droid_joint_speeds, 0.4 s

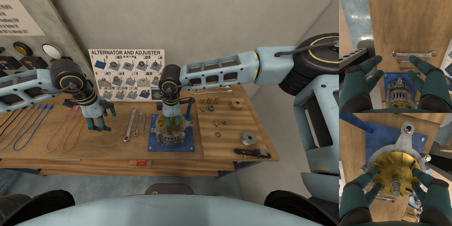R joints 106 17 -109 103 -78 72 71, 403 -3 132, 0 0 -100, -98 -19 0, 69, tips 19 -43 131, 19 41 131, -19 45 131, -19 -39 131. L joints 108 72 -108 128 -86 86 54, 379 260 163, 1 0 -100, 100 0 1, 55, tips 19 35 132, 19 -36 131, -19 -35 131, -19 35 131. Torso joints 739. Base. Head 0 54. Camera 126 2 577, 58 0 -81, 0 -100 0

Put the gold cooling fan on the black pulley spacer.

[0.03, 0.01, 0.03, 0.01, 0.03, 0.03, 0.00, 0.64, 0.003, 0.006, 0.001, 0.000, -0.022, -0.002, 0.000, -0.002, 0.002, 0.000, 0.019, -0.002, 0.00, 0.00, 0.00, 0.01, 0.00, 0.00, 0.00, 0.51, 0.000, 0.000, 0.000, 0.000, 0.000, 0.000, 0.000, 0.000, 0.000, 0.000, 0.000, 0.000, 0.000, 0.000, 0.000, 0.000, 0.00, 0.00]
